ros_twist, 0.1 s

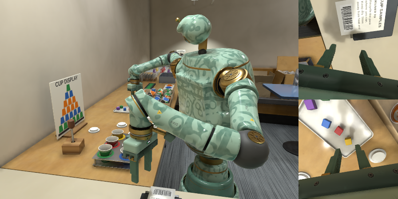R 276 -577 89, 1 -1 -100, -86 -51 0, 33. L 472 336 133, 1 0 -100, 75 66 0, 57. Base. Camera 609 872 518, -28 -92 -28, -96 29 -1

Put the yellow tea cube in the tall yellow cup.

right_twist: {linear: {x: 0.000, y: 0.004, z: -0.072}, angular: {x: 0.00, y: 0.00, z: 0.00}}
right_gripper: {position: 0.033}
left_twist: {linear: {x: 0.000, y: 0.000, z: 0.000}, angular: {x: 0.00, y: 0.00, z: 0.00}}
left_gripper: {position: 0.057}
cmd_vel: {linear: {x: 0.000, y: 0.000}, angular: {z: 0.00}}
